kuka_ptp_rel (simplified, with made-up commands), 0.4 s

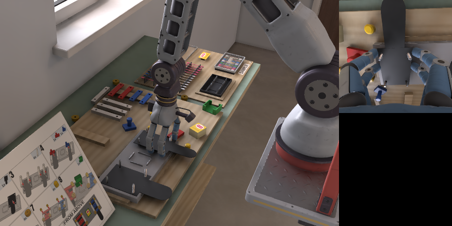R joints 2 43 130 -1 7 -90, 660 -16 47, 1 0 -100, 0 100 0, 69, tips 18 -43 147, 18 42 147, -18 42 147, -18 -42 146. Torso joints 462. Camera 245 1003 899, 30 -77 -56, -91 -40 6

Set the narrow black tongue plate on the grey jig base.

GRIP(71.8)
SET_thumb({thumb_x 0.0, thumb_y -4.8, thumb_z 0.1})
SET_index({index_x 0.0, index_y 5.4, index_z 0.1})
SET_middle({middle_x 0.0, middle_y 5.8, middle_z 0.6})
SET_ring({ring_x 0.0, ring_y -7.2, ring_z 0.6})
